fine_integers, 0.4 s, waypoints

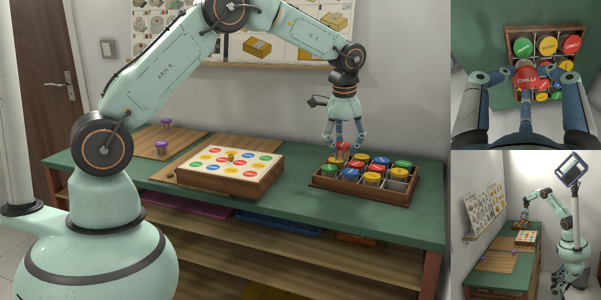R 469 -397 131, 11 0 -99, 79 -61 9, 40, tips 0 -27 146, 25 14 146, -24 14 147. Base. Camera -564 -574 535, 82 43 -37, 45 -89 -5
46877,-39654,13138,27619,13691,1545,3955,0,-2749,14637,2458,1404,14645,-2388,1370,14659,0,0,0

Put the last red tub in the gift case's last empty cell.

45541,-53942,11052,27574,13515,1550,2453,0,-1334,14116,527,351,13789,-514,427,13857,0,1,0
